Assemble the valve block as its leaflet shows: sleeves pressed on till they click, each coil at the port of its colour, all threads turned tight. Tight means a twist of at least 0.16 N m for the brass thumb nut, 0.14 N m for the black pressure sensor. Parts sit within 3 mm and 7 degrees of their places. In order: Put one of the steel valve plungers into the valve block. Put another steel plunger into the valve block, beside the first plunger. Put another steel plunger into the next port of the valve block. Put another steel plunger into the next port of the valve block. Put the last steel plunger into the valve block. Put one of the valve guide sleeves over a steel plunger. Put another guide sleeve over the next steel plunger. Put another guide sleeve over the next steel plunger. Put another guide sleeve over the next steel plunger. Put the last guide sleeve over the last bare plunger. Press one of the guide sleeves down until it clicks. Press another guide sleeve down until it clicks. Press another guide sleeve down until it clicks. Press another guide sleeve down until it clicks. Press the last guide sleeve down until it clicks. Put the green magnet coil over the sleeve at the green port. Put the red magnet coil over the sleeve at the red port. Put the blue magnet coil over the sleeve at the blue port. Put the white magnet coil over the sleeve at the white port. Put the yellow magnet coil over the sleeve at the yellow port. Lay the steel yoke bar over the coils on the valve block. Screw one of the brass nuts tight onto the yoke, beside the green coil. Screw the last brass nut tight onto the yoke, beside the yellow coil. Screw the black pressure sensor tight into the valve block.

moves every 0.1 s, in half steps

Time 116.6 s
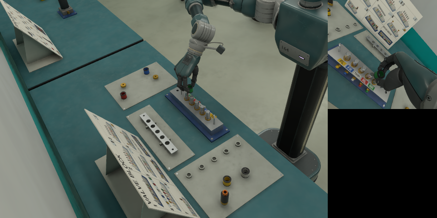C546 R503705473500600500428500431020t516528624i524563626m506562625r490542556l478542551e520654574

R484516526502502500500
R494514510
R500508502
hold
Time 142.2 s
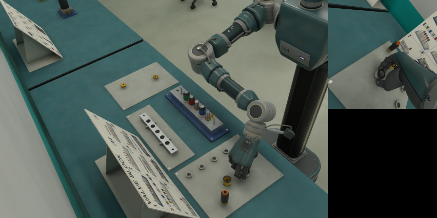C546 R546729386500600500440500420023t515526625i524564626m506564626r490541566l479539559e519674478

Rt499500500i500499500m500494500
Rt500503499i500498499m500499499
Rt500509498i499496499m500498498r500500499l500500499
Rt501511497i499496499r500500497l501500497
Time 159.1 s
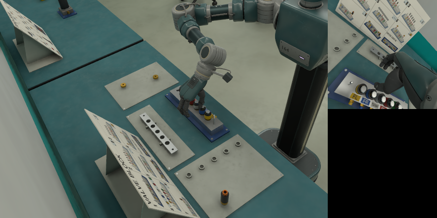C546 R503709444500600501416501445048t515515624i524578625m506578625r490541563l479540556e505663538

R400498481498500500500r500499503l500499504
R402504483r500500502
R402510483r500500501
R406522483
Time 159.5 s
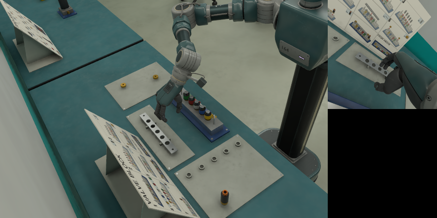C546 R482710440501600501416501445048t515515624i524579625m506578625r490540566l478539559e505663538

R414536483
R436552489
R460558494
R482552496
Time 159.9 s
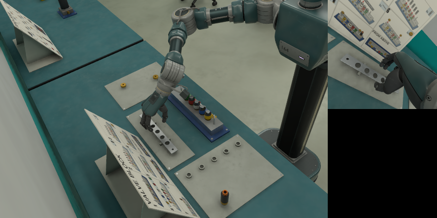C546 R469721438500600501416501445048t515515624i524579625m506578625r490540566l478539559e505667534

R496540498
R502524498
R502512500
hold
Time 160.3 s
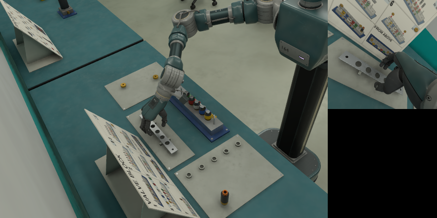C546 R469726438500600500416500445048t515515624i524579625m506578625r490540566l478539559e505669533

R504502500
hold
hold
R502506498t500503500i500498500m500498500
R502516500t500505500i500495500m500495500
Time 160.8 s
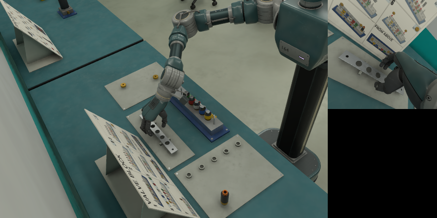C546 R469727438500600500416500445046t515517624i524577625m506577625r490540566l478539559e505670533

R502518500
R502514500t500504500i500496500m500496500
R504508498t500504500i500496500m500496500
R504504498i500496500m500496500
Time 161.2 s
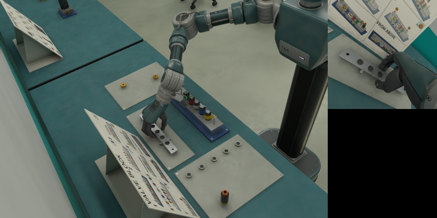C546 R469730438500600500416500445034t515522624i523572625m506571625r490540566l478539559e505671533

Rt500504500i500496500m500496500
R502500500t500504500i500496500m500496500
Rt500504500i500496500m500496500
Rt500499500i500496500m500498500
Rt500503500i500499500
Rt501511497i499496499m500496498r500500498l501500498
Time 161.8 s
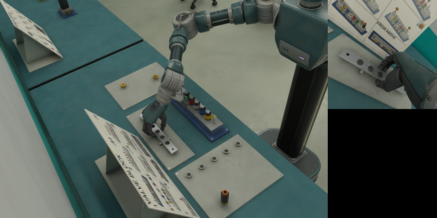C546 R469730438500600500416500445028t515524625i524567625m506567625r490540566l478539559e505671533

R504494500t501519495i499493498m500492497r500500497
R502486500t501520494i499492498m500491497r500500497l501500497
R502474500t501519495i499490498m500490497r500500497
R502466500i499490497r500500497l501500497
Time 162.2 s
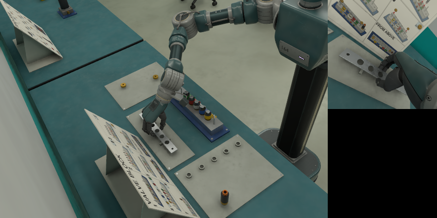C546 R469728438500600500416500445025t515527624i523567625m507567625r490540562l479539556e505670533

R504464498r500500497
R502470498m499490496r500500497l500500498
R502482498t502520494r500501497l500500498
R502492500
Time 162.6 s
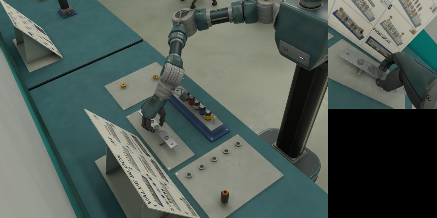C546 R469723438500600500416500445025t515526624i524566625m506566625r491540559l479539553e505668534

hold
Rr499501498l500501499
R504494500
R512484504
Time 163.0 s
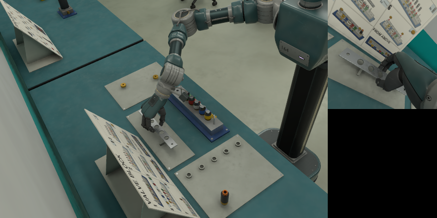C546 R469722438500600500416500445025t515526624i524566625m506566625r490541557l479540552e505668534

R524472512r500501499l500501499
R548464526
R568464539
R586466547
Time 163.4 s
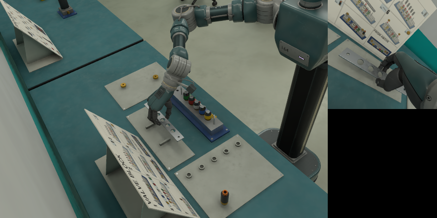C546 R478716443500600500416500445025t515526624i524566625m506566625r490542556l478541551e506666540

R594470549502498500500
R596474551
R594476551
R588478549502500500500
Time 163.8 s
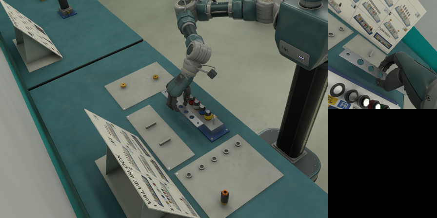C546 R496711454499600500417499445025t515526624i524566625m506566625r490542556l478541551e508663550

R578480543
R560486531
R542490520
R522498510
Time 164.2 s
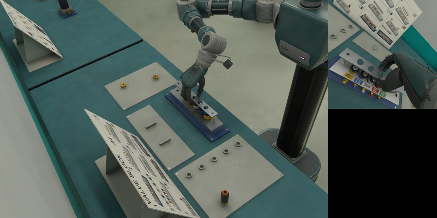C546 R509708461499600501417499445025t515526624i524566625m506566625r490542556l478541551e510662555

R510502502
R504504500
hold
hold
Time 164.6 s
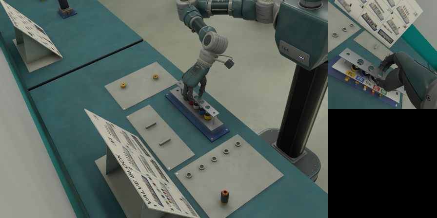C546 R510709461499600501417500445025t515526624i524566625m506566625r490542556l478541551e510663555

hold
R504500500
R504502500502500502500
R504504500
R504504498
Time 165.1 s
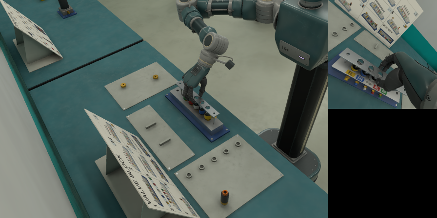C546 R510709461499600502417500445025t515526624i524566625m506566625r490542556l478541551e510663555

R504506500
R504506500
R504504500
hold
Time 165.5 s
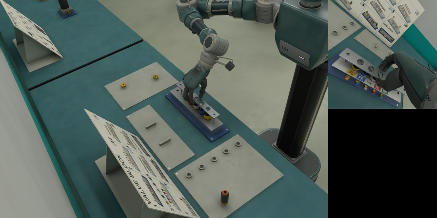C546 R510711462499600502417500445025t515526624i524566625m506566625r490542556l478541551e510664555

R502500500
R502502500498500500500
R502504500
R502502500498500500500
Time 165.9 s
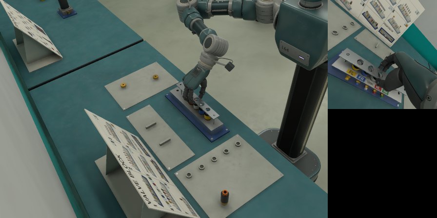C546 R510712462499600501417500445025t515526624i524566625m506566625r490542556l478541551e510664556

R502502500
R504502500498500498500
hold
hold
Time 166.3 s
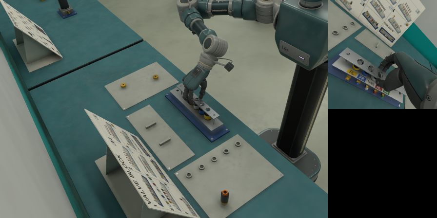C546 R510712462500600500417500445025t515526624i524566625m506566625r490542556l478541551e511664556

hold
R502500498502502502500
R504504498504502504500
R504506498
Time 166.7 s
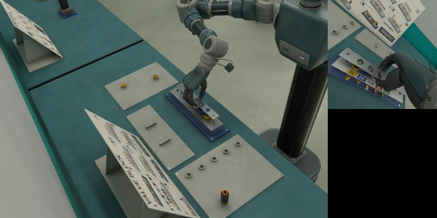C546 R510713462499600501416499445025t515526624i524566625m506566625r490542556l478541551e510665555

R502506500
R502506500
R502508500
R502506498
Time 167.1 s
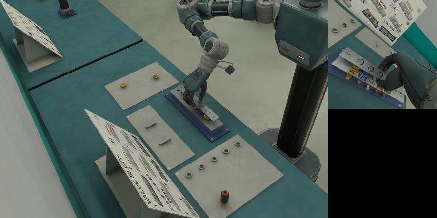C546 R510715462498600501416499445025t515526624i524566625m506566625r490542556l478541551e510666555

R502504498
hold
R504500500
hold
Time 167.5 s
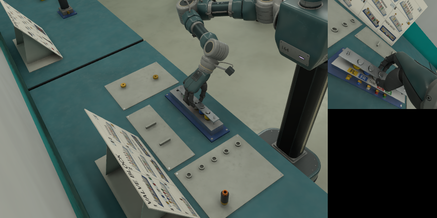C546 R510716461498600501416499445025t515526624i524566625m506566625r490542556l478541551e510666555

hold
R502498500
hold
Rt501515496i499494498m500493497r500501500l500501500
Rt500505499i500498499m500498499r500501500
Rt500499500i500501500m500501500r500499500l500499500
Rt500499500i500501500m500501500r500499500l500499500
R502494500t500498500i500502500m500501500
R502482500t500498500i500502500m500502500
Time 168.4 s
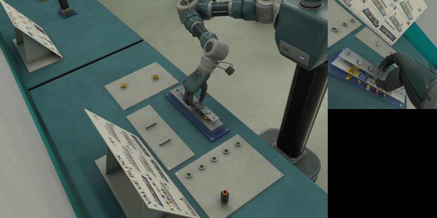C546 R510715462498600501416499445030t515524624i524569625m506568625r490542556l478541551e510666555

R498472504t500495500i500505500m500506500r500500501l501500501
R482472528500502500500t500495500i500506500m500507500r500498503l501498503
R464480556r500499506l501499505
R451490578500504500500r500499504l500499503
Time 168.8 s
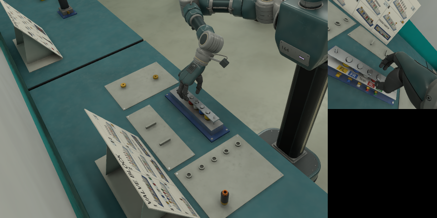C546 R505710469498600501416499446041t515519624i524575625m506575625r490540561l479539555e513663562

R445494584500506500500l500500502
R443498586500506500500r500500502l500500502
R441498585500506500500
R441498585500506500500r500500502l501500502
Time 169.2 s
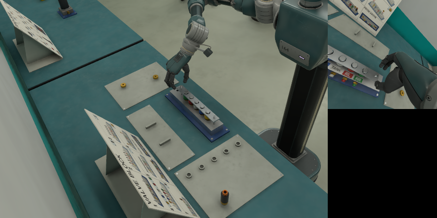C546 R492710488499600501413500450042t515518624i524575625m506575625r490540563l478539557e525658580

R441498585500506500500r500500502
R443498586500508500500r500500502l500500502
R443500586500508500500r500500502l500500502
R443504586500506500500
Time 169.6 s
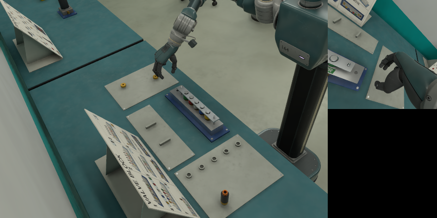C546 R480710506500600501411500455042t515518624i524575625m506575625r490540566l479539559e536654590

R441508583498506500500
R443520582498506500500
R449534576500506500500
R461548560500506502500
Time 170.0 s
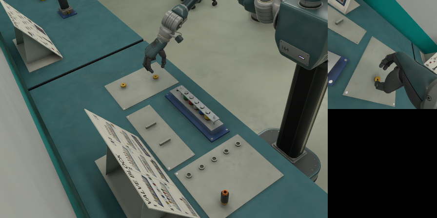C546 R468716522500600501409500458042t515518624i524575625m506576625r490540566l479539560e542652594

R476556540500506502500
R488552520500504500500
R496540508
R502524500
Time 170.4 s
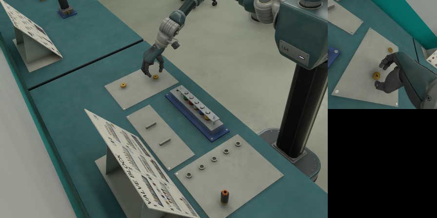C546 R465726526500600500408500460042t515518624i524575625m506576625r490540566l479539560e542653594

R502510498
R504504498
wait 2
R502498500
Rt500503500i500498500m500497500
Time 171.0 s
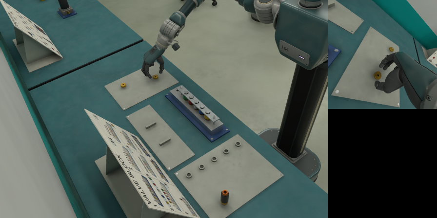C546 R465727526500600500408500460042t515519624i524575625m506575625r490540566l479539560e541653594

R502506500t500505500i500496500m500495500
R502516500t500505500m500495500
R502520500t500504500i500496500m500495500
R500514500t500504500i500496500m500495500
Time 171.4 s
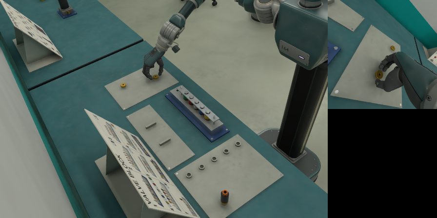C546 R465730527500600500408500460030t515524624i524570625m506569625r490540566l479539560e540653593

R502508500t500504500i500496500m500495500
Rt500504500i500496500m500495500
Rt500504500i500496500m500495500
R502500498t500505500i500496500m500495500
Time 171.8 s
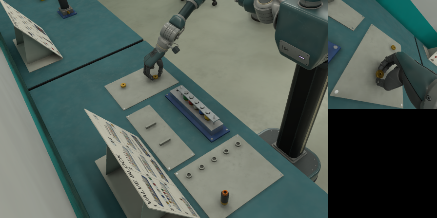C546 R465731527500600500408500460021t515528625i524565625m506563626r490540566l479539560e540654593

Rt499500500i500496500m500499500
Rt500506498i500499499m500498498l500500499
Rt501513496i499497499m500495497r500500497l501500497
Rt502519494i499494498m500492497
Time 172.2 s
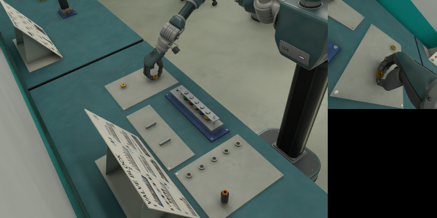C546 R465731527500600500408500460019t515530624i524565625m506563625r490540564l479539558e540654593

Rt502517495i499493498r500500497l501500497
R502496500i499492498r500500497l501500497
R502490500m499492497r500500497
R504480500r500500497l500500498
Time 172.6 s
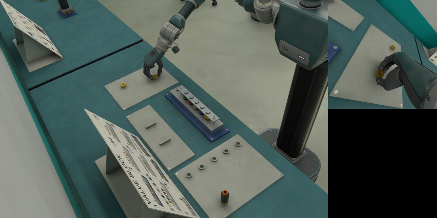C546 R465730527500600501408500460018t516530624i524565625m506562625r491540560l480539555e540653593

R504470498r500500497l500500498
R502464498
R502468498r499501498l500501498
R502478500
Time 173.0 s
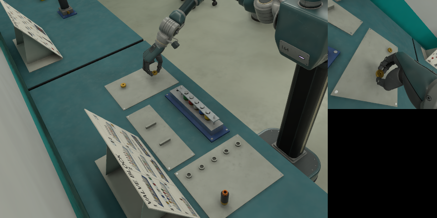C546 R465724527500600500408500460018t516530624i524565625m506562625r490540558l479540552e542652594

R502486500
Rr500501499l500501499
hold
hold
R510488490500496500500r500502499l500501500
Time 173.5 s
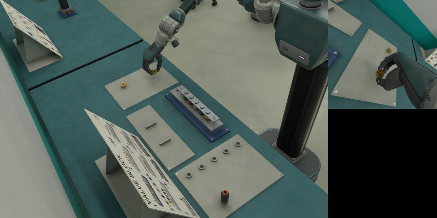C546 R465723527500600500408500460018t516530624i524565625m506562625r490541557l478541551e542652594

R518478478500490500500
R532470460500482500500
R543468442500476500500
R553466428500470500500
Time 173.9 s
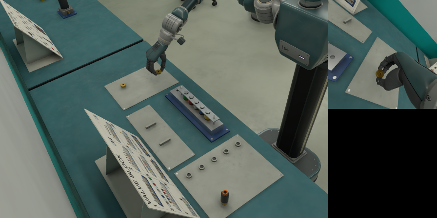C546 R471717517500600501415500448018t516530624i524565625m506562625r490543556l478542551e542652594

R559466423500468500500
R563468421500466500500
R563470419500466500500
R561472419500468500500
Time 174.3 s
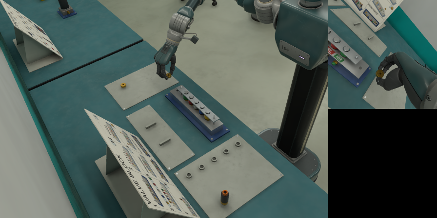C546 R484711501499600501430500429018t516530624i524565625m506562625r490543556l478542551e538653592

R559472421500468500500
R553474430498472500500
R547478442498476500500
R534488460500482498500t500515496
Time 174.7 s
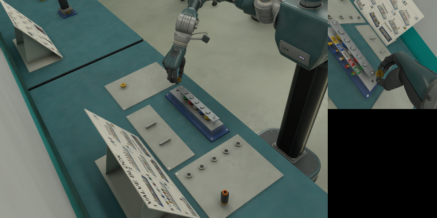C546 R494706487499600500445500417018t516530624i524565625m506562625r490543556l478542551e532656587

R520498474500490498500
R510506488500496500500
R504508496
hold
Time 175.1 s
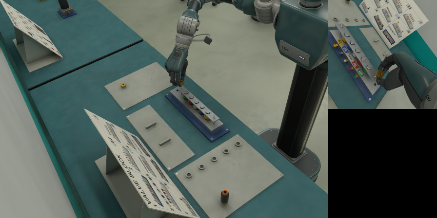C546 R495707485500600500447500415018t515530624i524565625m506562625r490543556l478542551e530657585

R502500500
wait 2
R502504500
R504508502
R504510502
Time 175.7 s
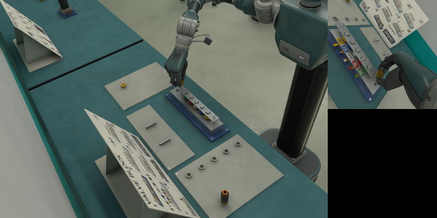C546 R495708485500600500447500415018t515530624i524565625m506562625r490543556l478542551e530657585

R502508500
R502510498t502515495i498491497
R502510498
R504510500
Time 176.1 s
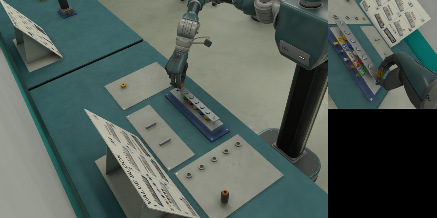C546 R495710485500600500447500415018t515530624i523564625m506562625r490543556l478542551e530658585

R502510500
R502510500
R502508500
hold
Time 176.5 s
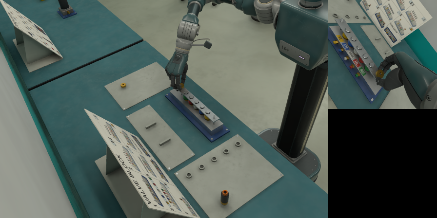C546 R495712485499600500447500415018t516530624i523564625m506561625r490543556l478542551e530658585

hold
R504504500502534498500
R504504498502568498500
R504504496500590500500e468512468
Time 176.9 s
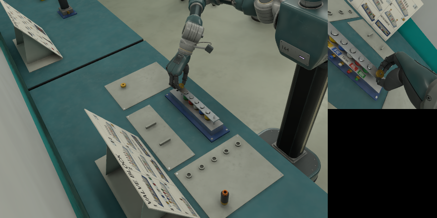C546 R495712485501600501424501435018t515530624i523564625m506561625r490543556l478542551e529659583

R504502498500602502500
R502502498500612500500
R502504498502616500500
R502502498502610500500
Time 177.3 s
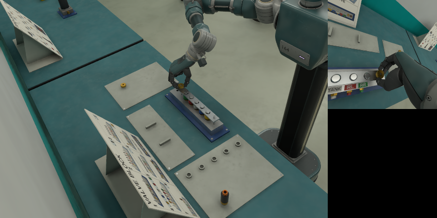C546 R495712485500600500400500507018t515529624i523563624m506561624r490543556l478542551e517665569

R502502498502594500500i500493498m500495498e455524412
R502502498502578500500e465498428
R504502498502572500500e465448436
R504504498502582500500e465412430
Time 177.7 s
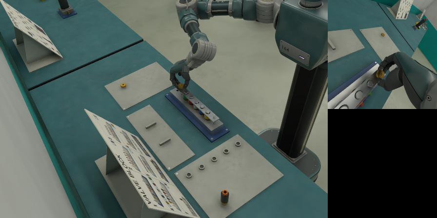C546 R496713485500600499420501560018t513529624i524562624m506562625r490543556l478542551e509664553

R502502498502596500500
R502502498502606498500
R502502498502612498500
R502500498502584500500t505516496m500492498e494444456
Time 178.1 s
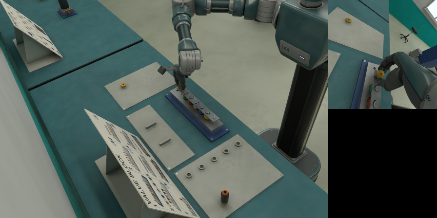C546 R495713485500600500482500598018t513529624i524563624m506562625r490543556l478542551e505650539

R502502498502540500500
hold
R502502500t506516495i498493498m500492496
hold
